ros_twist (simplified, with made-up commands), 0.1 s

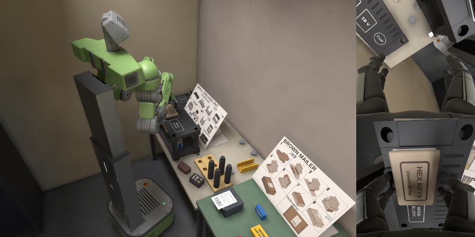R 389 46 980, 0 0 -100, 95 -32 0, 103, tips 19 -60 147, 18 59 147, -18 60 147, -18 -60 147. L 421 289 1000, 0 0 -100, -81 -59 0, 126, tips 19 72 147, 18 -72 147, -18 -72 147, -18 72 147. Base. Camera -490 -1077 2022, 51 60 -62, 74 -67 -3

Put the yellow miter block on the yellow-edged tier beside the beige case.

right_twist: {linear: {x: 0.016, y: -0.038, z: 0.100}, angular: {x: 0.00, y: 0.00, z: 0.00}}
right_gripper: {position: 0.104}
right_thumb: {thumb_x: 0.000, thumb_y: 0.000, thumb_z: 0.000}
right_index: {index_x: 0.000, index_y: 0.000, index_z: 0.000}
right_middle: {middle_x: 0.000, middle_y: 0.000, middle_z: 0.000}
right_ring: {ring_x: 0.000, ring_y: 0.000, ring_z: 0.000}
left_twist: {linear: {x: 0.000, y: 0.000, z: 0.000}, angular: {x: 0.00, y: 0.00, z: 0.00}}
left_gripper: {position: 0.126}
left_thumb: {thumb_x: 0.000, thumb_y: 0.000, thumb_z: 0.000}
left_index: {index_x: 0.000, index_y: 0.000, index_z: 0.000}
left_middle: {middle_x: 0.000, middle_y: 0.000, middle_z: 0.000}
left_ring: {ring_x: 0.000, ring_y: 0.000, ring_z: 0.000}
cmd_vel: {linear: {x: 0.000, y: 0.000}, angular: {z: 0.00}}
